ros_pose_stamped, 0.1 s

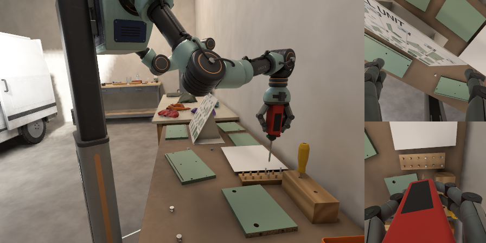R 444 -438 229, -3 0 -100, 86 -51 -3, 36, tips 0 -31 144, 12 20 147, -12 25 145. L 589 126 336, 0 0 -100, 0 -100 0, 126, tips 0 75 145, 12 -74 147, -12 -74 147. Base. Camera -211 -893 458, 50 83 -25, 85 -52 -4
right_pose: {position: {x: 0.4440, y: -0.4383, z: 0.2293}, orientation: {x: -0.869, y: -0.494, z: 0.014, w: 0.010}}
right_gripper: {position: 0.0362}
right_thumb: {thumb_x: 0.0000, thumb_y: -0.0306, thumb_z: 0.1442}
right_index: {index_x: 0.0115, index_y: 0.0204, index_z: 0.1474}
right_middle: {middle_x: -0.0115, middle_y: 0.0249, middle_z: 0.1451}
left_pose: {position: {x: 0.5890, y: 0.1260, z: 0.3364}, orientation: {x: -1.000, y: 0.000, z: 0.001, w: 0.001}}
left_gripper: {position: 0.1261}
left_thumb: {thumb_x: 0.0000, thumb_y: 0.0751, thumb_z: 0.1454}
left_index: {index_x: 0.0115, index_y: -0.0741, index_z: 0.1465}
left_middle: {middle_x: -0.0115, middle_y: -0.0741, middle_z: 0.1465}
base: {forward: 0.0000, left: 0.0000, turn_left: 0.000}

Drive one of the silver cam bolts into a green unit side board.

right_pose: {position: {x: 0.4622, y: -0.4066, z: 0.2223}, orientation: {x: -0.871, y: -0.491, z: 0.004, w: 0.001}}
right_gripper: {position: 0.0212}
right_thumb: {thumb_x: 0.0000, thumb_y: -0.0007, thumb_z: 0.1332}
right_index: {index_x: 0.0115, index_y: -0.0158, index_z: 0.1303}
right_middle: {middle_x: -0.0115, middle_y: 0.0118, middle_z: 0.1410}
left_pose: {position: {x: 0.5883, y: 0.1261, z: 0.3365}, orientation: {x: -1.000, y: 0.000, z: 0.000, w: 0.000}}
